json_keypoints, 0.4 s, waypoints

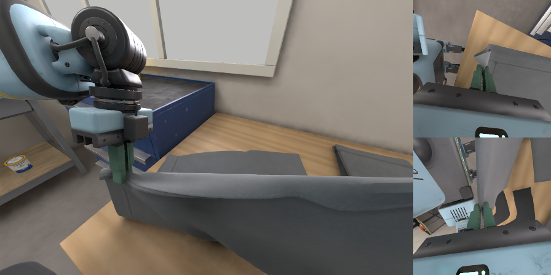R 340 -162 1098, -50 3 -87, 87 -1 -50, 8. L 372 225 945, -34 0 -94, 94 -1 -34, 4. Base. Head 17 34. Camera 253 25 1146, 79 24 -57, 30 -96 0
{"right": {"points": [400.2, -165.6, 1201.7, 328.1, -162.3, 1104.8, 352.8, -162.7, 1090.6]}, "left": {"points": [412.7, 224.5, 1057.5, 382.9, 224.7, 940.7, 360.1, 224.9, 949.0]}, "base": [0.0, 0.0, 0.000], "head": [0.300, 0.600]}

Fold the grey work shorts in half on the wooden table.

{"right": {"points": [397.7, -164.9, 1203.0, 327.8, -161.9, 1104.7, 349.9, -162.2, 1092.2]}, "left": {"points": [412.0, 225.0, 1057.6, 380.3, 226.2, 941.3, 360.4, 226.2, 948.7]}, "base": [12.8, -11.5, 0.034]}
